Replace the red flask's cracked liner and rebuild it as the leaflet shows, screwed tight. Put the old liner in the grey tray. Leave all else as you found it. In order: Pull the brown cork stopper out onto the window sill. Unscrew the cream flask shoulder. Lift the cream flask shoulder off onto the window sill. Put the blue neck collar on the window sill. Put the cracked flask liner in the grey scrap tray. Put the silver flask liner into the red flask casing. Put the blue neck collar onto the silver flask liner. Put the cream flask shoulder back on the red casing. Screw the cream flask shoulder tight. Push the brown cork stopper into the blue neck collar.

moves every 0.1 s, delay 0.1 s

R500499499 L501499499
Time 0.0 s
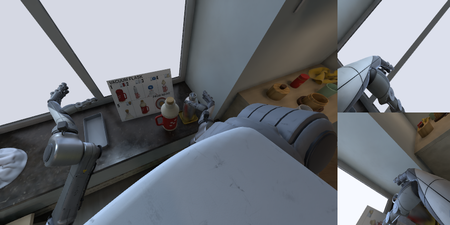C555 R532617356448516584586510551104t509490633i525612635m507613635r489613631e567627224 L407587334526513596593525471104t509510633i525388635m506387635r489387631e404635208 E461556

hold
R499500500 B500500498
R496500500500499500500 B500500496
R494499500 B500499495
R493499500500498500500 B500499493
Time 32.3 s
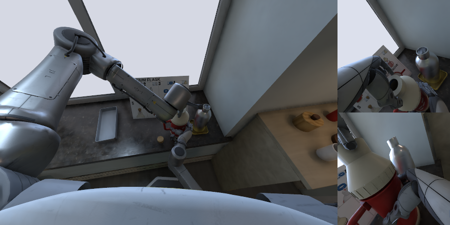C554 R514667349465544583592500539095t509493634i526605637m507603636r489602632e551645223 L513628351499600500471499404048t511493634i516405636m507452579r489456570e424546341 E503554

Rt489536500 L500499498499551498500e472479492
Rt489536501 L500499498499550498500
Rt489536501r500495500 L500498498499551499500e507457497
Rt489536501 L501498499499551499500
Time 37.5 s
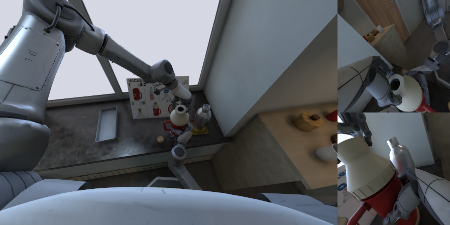C554 R514668348465544583592500539095t509493633i525605637m507603637r490602633e552645223 L514628350499600499403500523036t512488634i516420635m507451568r489453560e424526339 E503554

Rt488537500r500496500 L501498499500450499500t501470495
Rt488537500 L501498499500450500500t501470495
Rt488537500 L500499499501449500500t501470495e532484498
Rt488537500r501495501 L500499499502449500500t501470495e524502502
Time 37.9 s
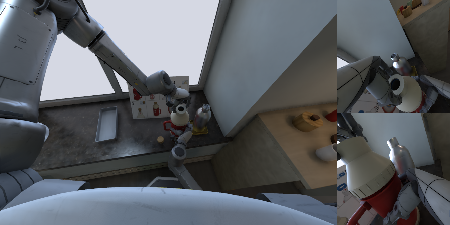C554 R514667349465544583592501539095t509494633i525606637m507603636r489602632e551645223 L514627351501600498419500441036t512488634i516420635m507451568r489453560e434513337 E503554

Rt488537500i500488502 L498499499501450501500t501470495e524511504
Rt488537500 L498499499501450502500t501470495
Rt488537500r500496500 L499499498501450502500t501470495e535514503
Rt488537500 L500499497501450501500t501470495
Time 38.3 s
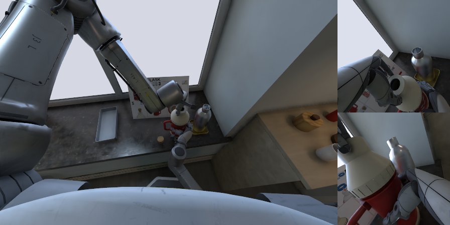C554 R514667349465544583592501539095t509494633i525606637m507603636r490602633e551645223 L513627351501600499482499402036t512488634i516420635m507451568r489453560e444518339 E503554

Rt488537500 L499499498501450501500t501470495
Rt488537500r500495501 L500499497501450502500t501470495e538509497
Rt487537500 L500499497500458502500t501470495
Rt487537500 L501499497500469501500t501470495
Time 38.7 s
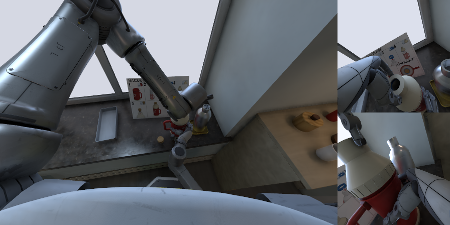C554 R514667349465544583592501539094t509494633i525606637m507603636r489602632e551645223 L512627351501600500547499412036t512488634i516420635m507451568r489453560e455522339 E503554

Rt487537500r501496500 L501499498500482501500t501470495
Rt487537500 Lt501470495
Rt487537500i500488502 Lt500470495
Rt487537500 Lt500470495
